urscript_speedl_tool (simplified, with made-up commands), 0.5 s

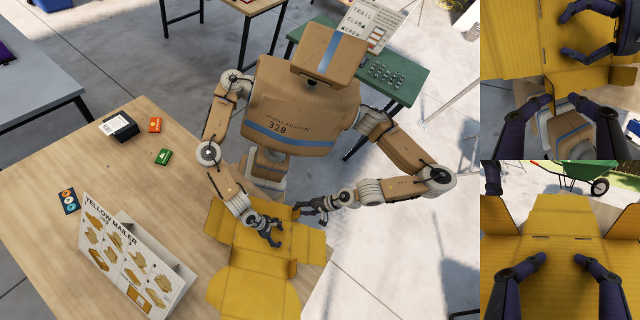R 312 936 219, 74 66 -15, -20 0 -98, 44, tips 0 -30 146, 0 30 147. L 387 872 312, -45 89 9, -87 -46 18, 25, tips 0 21 146, 0 -21 146. Base. Camera 952, 12 84 53, 99 -15 0

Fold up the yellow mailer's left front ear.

right: speedl(in_tool([0.000, 0.000, -0.001, 0.00, 0.00, 0.00]), a=5)
right: rq_move(125)
right: set_thumb([0.000, 0.000, -0.002])
right: set_index([0.000, 0.002, -0.001])
left: speedl(in_tool([0.001, 0.074, 0.119, 0.01, 0.00, 0.00]), a=5)
left: rq_move(211)
left: set_thumb([0.000, 0.000, 0.000])
left: set_index([0.000, 0.003, 0.000])
set_base([0.000, 0.000, 0.000])
